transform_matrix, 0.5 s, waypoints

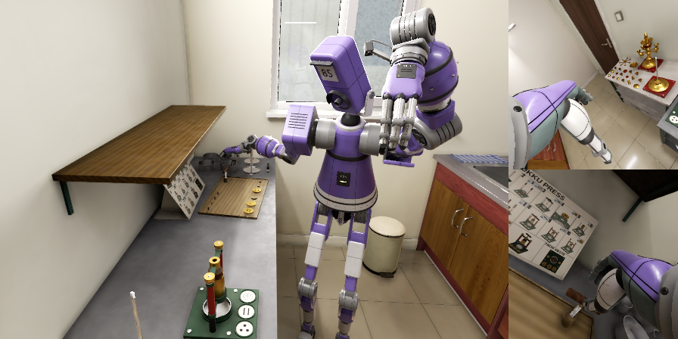R -250 -713 127, 10 -36 -93, 23 -90 37, 38, tips 15 21 124, 24 73 125, 6 73 126, -10 40 66. L 586 121 620, 0 0 -100, -100 0 0, 96, tips 15 12 123, 21 -106 124, 4 -106 125, -13 -107 122. Base. Camera 1231 105 783, -85 -36 -38, -39 92 0
right matrix: 0.968 0.230 0.099 -0.250 0.250 -0.900 -0.356 -0.713 0.007 0.370 -0.929 0.127; gripper: 0.038; thumb: 0.015 0.021 0.124; index: 0.024 0.073 0.125; middle: 0.006 0.073 0.126; ring: -0.010 0.040 0.066
left matrix: 0.000 -1.000 0.000 0.586 -1.000 0.000 -0.002 0.121 0.002 0.000 -1.000 0.620; gripper: 0.096; thumb: 0.015 0.012 0.123; index: 0.021 -0.106 0.124; middle: 0.004 -0.106 0.125; ring: -0.013 -0.107 0.122
base: 0.000 0.000 0.000

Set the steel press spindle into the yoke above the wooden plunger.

right matrix: 0.970 0.225 0.095 -0.255 0.244 -0.900 -0.362 -0.715 0.004 0.375 -0.927 0.115; thumb: 0.014 0.020 0.124
left matrix: 0.001 -1.000 0.000 0.586 -1.000 -0.001 -0.002 0.122 0.002 0.000 -1.000 0.620
